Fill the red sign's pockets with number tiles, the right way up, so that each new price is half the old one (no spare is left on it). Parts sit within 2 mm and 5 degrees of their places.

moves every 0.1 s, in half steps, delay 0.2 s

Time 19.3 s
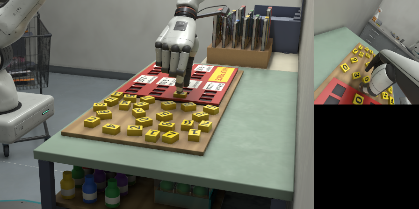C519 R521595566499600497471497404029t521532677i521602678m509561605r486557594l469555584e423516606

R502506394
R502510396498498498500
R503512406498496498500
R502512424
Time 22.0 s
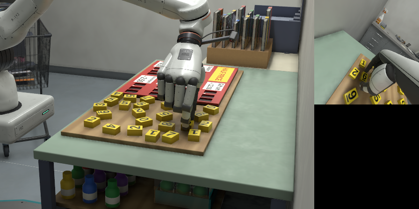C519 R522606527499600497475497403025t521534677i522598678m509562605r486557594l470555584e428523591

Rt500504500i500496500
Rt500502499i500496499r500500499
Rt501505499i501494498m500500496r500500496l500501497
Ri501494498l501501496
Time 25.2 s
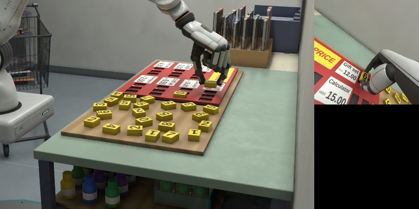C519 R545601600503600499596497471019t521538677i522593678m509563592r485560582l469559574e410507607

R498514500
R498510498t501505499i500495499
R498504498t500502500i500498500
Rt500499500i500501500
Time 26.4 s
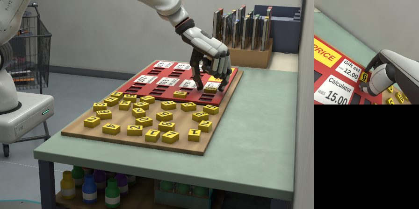C519 R545605600503600499596497471029t521532677i522601678m509562596r486559585l469556577e411508607

Rr500500503l501500502
Rr500500503l501500502
Rm500501501l500501502
Rm500501501r500499502
R498494498r500499502l500501502
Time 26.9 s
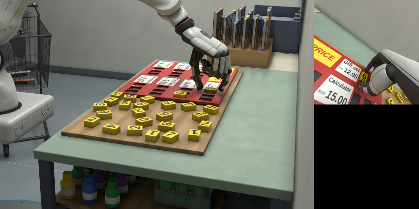C519 R545605600503600499595497471028t521532677i522601678m509561604r486559591l470554582e411508607

R498490498
R498482500r500499501
R498474500
R497468492t500502500i499498500
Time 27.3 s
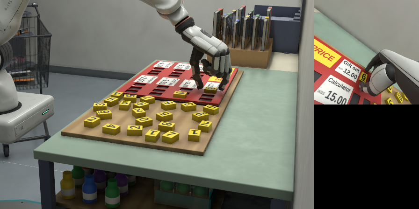C519 R545604600503600499595497470029t521532677i522601678m509562605r486558593l469555584e411508607

R494468475t500505499i500494499m500500499r500500499l501500499
R490470449500502500500t500503500i500497500m500500501r500500501l501500500
R486478421i500497499r500500501
R483486403500504500500t500505499i500495499m500500498r500500498l500500498
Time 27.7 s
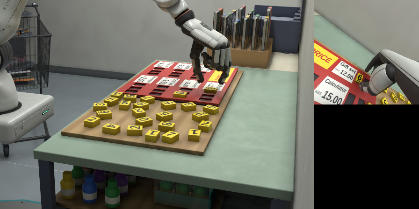C519 R544597596503600499595496470024t521535676i522598678m509562604r486557593l470555584e409507606

R482492392t500501500i500499500m500500501r500500499l500500501
R482496390500504500500t500503499i500496499m500500499r500500498l500500499
R482498386t500499501i499501501m500500502r500500502l500500501
R480502386500504500500t500502500i500498500m500501500r500500501
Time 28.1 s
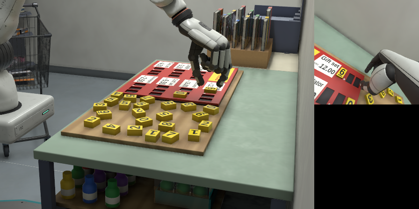C519 R541595575503600499595497468020t521538676i522596678m509561604r486557592l470555584e407506601

R480504388t500504499i500496499m500500496r500501497l501501497
R482506390498504500500t500499500i499500500m500500501r500500501l501500501
R482510388498504500500i499502500m500500502r500500501
R483512397
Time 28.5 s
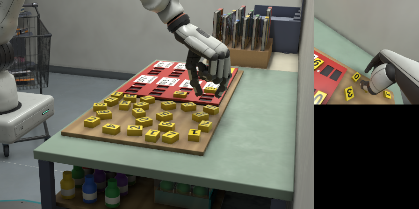C519 R537596551503600499594497466016t522540676i522593677m509562603r486557592l470556582e408507594

R484512411500504498500i500501500
R487510433
R491512459498502500500
R495508480
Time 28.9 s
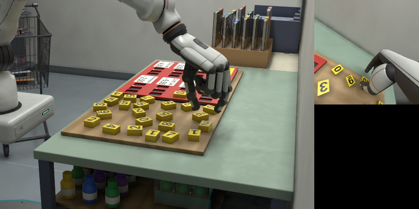C519 R534599530503600500593497464021t521537676i521596678m509562606r486557594l470555585e410510585

R496504494
hold
R498498502
hold
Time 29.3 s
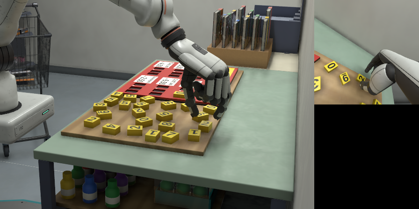C519 R533601525503600499593497463021t521537677i522596678m509562606r486557594l470555585e411512583

hold
hold
R500498504
hold
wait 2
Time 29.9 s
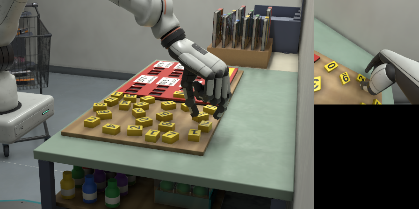C519 R533601526503600499593497463021t521537677i522596678m509562606r486557594l470555585e411512583

R498508500
R498516498500502500500
R498522500
R498520500t500503500i500498500
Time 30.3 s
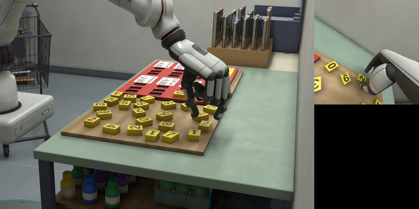C519 R533602526503600499593497463021t521537677i522596678m509562606r486557594l470555585e411512583

R498518500t500502500i500499500l500500499
R498512500t500505499i500496499m500500496r500500497l500501497
R498506502t500504500i500496500m499500500r499500500l500500499
R498504502i500491500m500500501r500500501l500500501
